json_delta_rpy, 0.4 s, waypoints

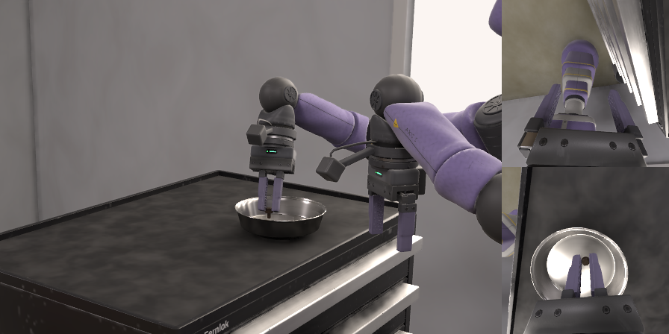R 398 -293 1014, 18 31 -93, 87 -50 0, 11. L 327 -21 1042, 0 0 -100, 0 -100 0, 68. Camera 825 878 1359, -31 -92 -22, -95 32 2

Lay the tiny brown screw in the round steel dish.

{"right": {"position": {"x": -0.3, "y": -0.4, "z": -24.5}, "rotation": {"roll": 0.1, "pitch": 0.1, "yaw": 0.0}, "grip": 0.01}, "left": {"position": {"x": 0.2, "y": 0.1, "z": -0.1}, "rotation": {"roll": -0.1, "pitch": -0.1, "yaw": 0.0}}}
